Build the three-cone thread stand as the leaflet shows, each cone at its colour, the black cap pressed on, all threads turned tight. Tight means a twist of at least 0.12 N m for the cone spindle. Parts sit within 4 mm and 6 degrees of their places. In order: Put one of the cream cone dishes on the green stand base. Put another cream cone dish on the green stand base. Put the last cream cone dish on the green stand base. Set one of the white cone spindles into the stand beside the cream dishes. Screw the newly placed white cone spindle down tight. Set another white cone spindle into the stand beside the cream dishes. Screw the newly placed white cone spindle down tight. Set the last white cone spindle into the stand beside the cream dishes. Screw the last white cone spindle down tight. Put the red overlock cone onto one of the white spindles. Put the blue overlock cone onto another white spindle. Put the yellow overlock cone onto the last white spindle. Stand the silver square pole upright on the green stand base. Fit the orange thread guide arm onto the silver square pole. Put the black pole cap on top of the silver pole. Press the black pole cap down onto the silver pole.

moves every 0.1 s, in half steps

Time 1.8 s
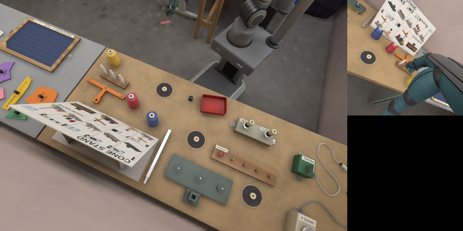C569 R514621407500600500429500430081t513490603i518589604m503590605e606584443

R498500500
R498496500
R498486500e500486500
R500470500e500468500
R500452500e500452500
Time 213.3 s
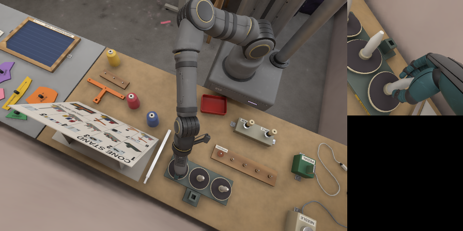C569 R516671263500600501486501401025t513521605i518558605m503558605e522592360

R498498498498480500500
R500500500
R500500500
hold
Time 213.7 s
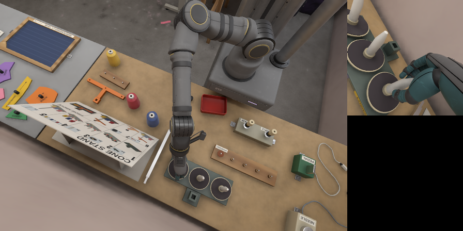C569 R515671263500600500494500400025t513521605i518558605m503558605e520596362

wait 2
Rt500501500
Rt500505500i500495500m500496500
R500500500500502500500
Rt500505500i500495500m500496500
Rt500505500i500495500m500496500
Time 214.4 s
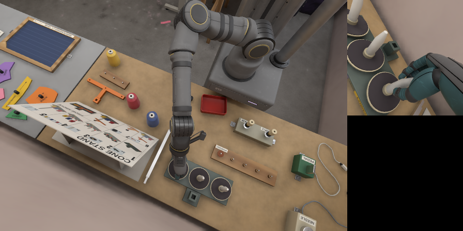C569 R515671263500600500494500400017t513524605i518554605m503555605e520595361

Ri500495500m500496500
R500500500500504500500t500499500i500499500m500496500
R500500500500526500500t500504499i500498499m500501500
R500500500502552500500t501508497i500495498m500500499
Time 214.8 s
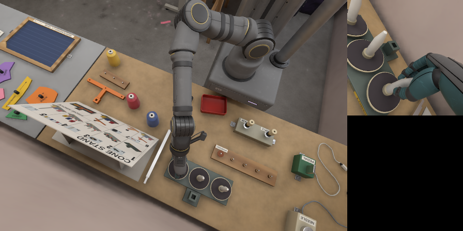C569 R515671263500600500490500401014t512525605i518552606m503551605e521594361

R500500500502576500500t501511497i500494498m500499499e545422451
R500500500500590500500e539444450
R498498498498604500500i499494498m500497499
R498498498498618502500t503509498i499493498
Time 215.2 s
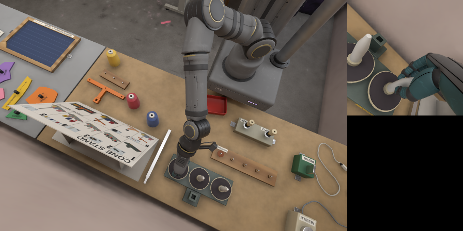C569 R516671263500600502454502411011t512528604i519552605m503552605e527583353

R498498498498630502500i499492498m500496499e526504422
R498498498498636502500t503509497
R498498500498638502500t502510497m500497499
R498498500500638502500
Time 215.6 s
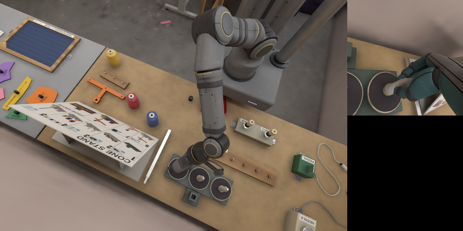C569 R515671262501600500404501472011t512527604i518551605m503551605e532585340

R500498500502640502500e530560405
R500498500502640502500
R500500502502640500500
R500500502502640500500
